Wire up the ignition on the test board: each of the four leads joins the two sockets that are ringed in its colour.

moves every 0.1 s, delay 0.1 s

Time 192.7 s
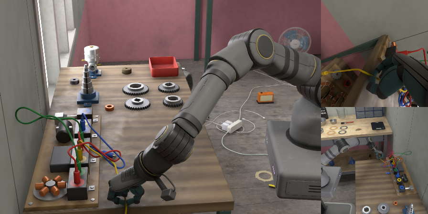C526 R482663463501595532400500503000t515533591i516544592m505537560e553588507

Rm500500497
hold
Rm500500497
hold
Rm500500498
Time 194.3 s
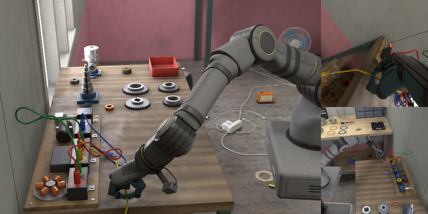C526 R482657463501595532400500503000t515533591i516544592m505538552e555586508

R506460506497499500500
R507459509496499499500
R507459512494498499500
R507461516493498500500
R506462520493498500500
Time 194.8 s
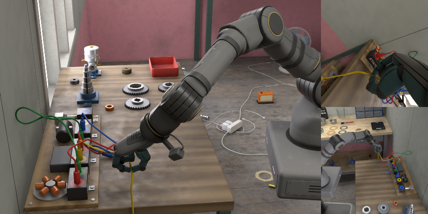C526 R485641466501596528400500502000t515533591i516544592m505538552e560576514

R506464523493498500500
R505466527493498499500
R505469530493498499500
R504473533493498499500
R503476535493498499500
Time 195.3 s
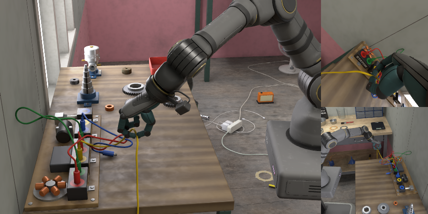C526 R488625475500599517400500498000t515533591i516544592m505538552e569565525

R502480538493498500500
R501485540493498500500
R500490542493498500500
R499494543492498499500
R498498544492498499500
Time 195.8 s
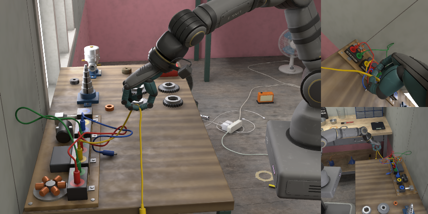C526 R489617491500600506400500495000t515533591i516544592m505538552e581558534

R497503543493498499500e512497519
R496506542493498500500e506501526
R496509540493499500500e502505532
R496510537494499500500e500508534
R496510532495499499500e498509533
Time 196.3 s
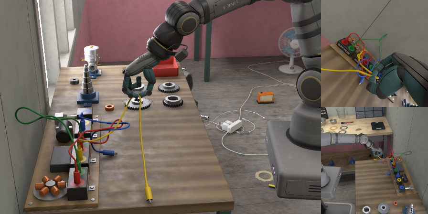C526 R488619509501600495400500492000t515533591i516544592m505538552e586558543

R497509527496499499500e497509529
R498508521e498508522
R498506515e499506515
R499503508
hold
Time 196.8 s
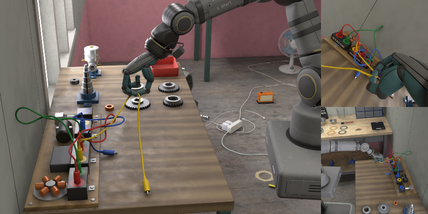C526 R487622520501599490400500491000t515533591i516544592m505538552e585561555

R500500501
hold
hold
hold
hold
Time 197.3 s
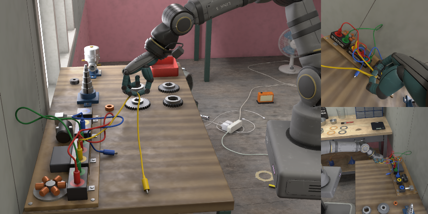C526 R486623521501599490400500491000t515533591i516544592m505538552e585561555

R499500500
hold
hold
hold
R499505505499500500500e499503506
R498512509498501501500e497507513
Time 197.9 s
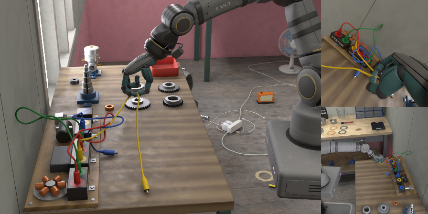C526 R486623520501599490400500491000t515533591i516544592m505538552e584562555

R497519514497503501500e496510518
R496524515495505500500e495512518
R496529517494507500500e495511515
R495533517492508500500e494509511
R495536516492509501500e493508508
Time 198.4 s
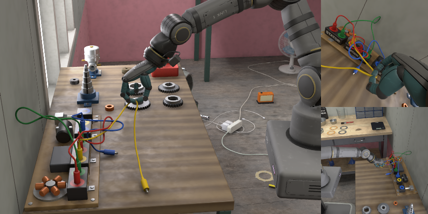C526 R485630525500599485400499495000t515533591i516544592m505538552e583566562

R495537515492509501500e491507506
R496537513492509500500e490508504
R497536512492508500500e489507502
R497534510493507500500
R497530509494507501500
